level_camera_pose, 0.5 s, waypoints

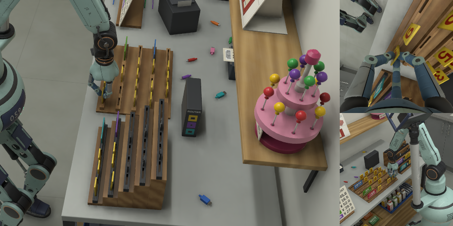R -91 1249 1229, 0 100 1, 100 0 -3, 5, tips 0 -13 147, 8 5 147, -8 5 148. Base. Camera 2132, 8 73 68, 99 -11 0
R477812557500600501600500497005t500500500i500500500m500500500 B500500500

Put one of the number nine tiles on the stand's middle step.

R477809557500600501600500497035t500531479i468480470m533480469
